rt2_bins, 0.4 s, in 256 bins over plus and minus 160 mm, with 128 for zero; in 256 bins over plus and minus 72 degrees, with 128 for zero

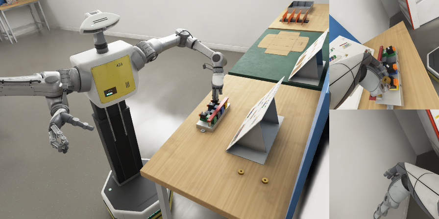R 529 -323 427, 85 42 -31, 48 -86 17, 104, tips 9 -10 133, 25 112 135, 7 113 135, -11 113 131. L 333 535 95, 0 0 -100, -71 71 0, 18, tips 16 -32 134, 26 -66 135, 7 -67 135, -11 -47 60. Base. Camera 1237 -404 935, -70 43 -57, 59 80 -11

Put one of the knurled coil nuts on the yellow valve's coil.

0 128 128 128 128 128 128 0 128 128 128 128 128 128 128 128 128 128 128 128 128 128 128 128 128 55 247 127 132 129 128 126 129 128 126 129 128 128 128 128 128 128
